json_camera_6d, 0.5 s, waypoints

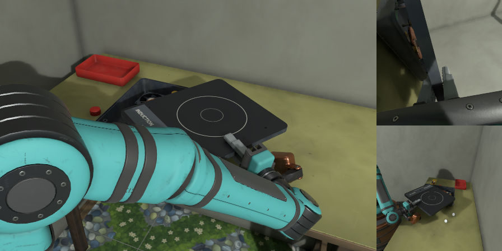R 98 39 858, -52 -62 58, 11 -73 -68, 13. Base. Camera 639, 1 -80 -59
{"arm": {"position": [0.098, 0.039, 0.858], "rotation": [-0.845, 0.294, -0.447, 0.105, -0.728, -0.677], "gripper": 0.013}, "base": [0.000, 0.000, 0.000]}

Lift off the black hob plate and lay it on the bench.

{"arm": {"position": [0.138, 0.100, 0.775], "rotation": [-0.997, -0.067, 0.022, 0.031, -0.694, -0.720], "gripper": 0.000}, "base": [0.000, 0.000, 0.000]}
